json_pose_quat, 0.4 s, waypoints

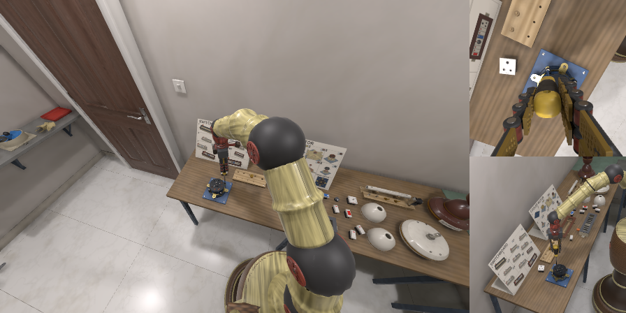R 581 298 235, -1 -1 -100, -97 -25 1, 31. Base. Camera 54 201 958, 64 4 -77, 7 -100 0
{"arm": {"position": [0.581, 0.298, 0.235], "rotation": [0.008, 0.791, -0.612, -0.002], "gripper": 0.031}, "base": [0.000, 0.000, 0.000]}

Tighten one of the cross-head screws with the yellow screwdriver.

{"arm": {"position": [0.580, 0.297, 0.233], "rotation": [0.005, 0.425, -0.905, 0.000], "gripper": 0.022}}
